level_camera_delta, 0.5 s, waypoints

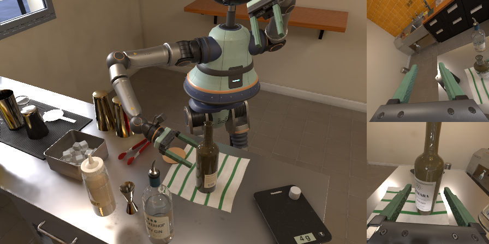R 25 689 704, 86 26 -44, -46 0 -89, 80. L 224 290 742, 1 47 -88, -78 56 28, 52. Camera 821, -1 61 79, 100 2 0

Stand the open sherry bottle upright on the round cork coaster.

R556517472500500500500 L500500500
